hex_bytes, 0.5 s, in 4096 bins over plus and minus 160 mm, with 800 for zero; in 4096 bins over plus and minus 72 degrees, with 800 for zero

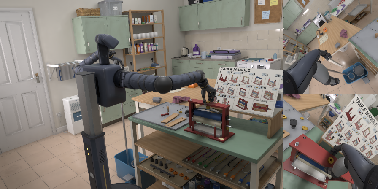R 394 480 1444, 2 100 -3, 74 1 68, 49, tips 15 20 124, 24 84 126, 7 84 126, -10 43 56, -22 42 50. L -240 313 2082, -1 100 1, -74 0 -67, 75, tips 15 -2 125, 24 -92 125, 6 -92 126, -10 -40 66, -21 -40 59. Base. Camera 701, -2 26 97, 100 8 0

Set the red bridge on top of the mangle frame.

7FF8078398008008007B67C858D90E81A97F843814966864800800800800800800800800800800800800370800800800800800800800800800800800800800800800800800800
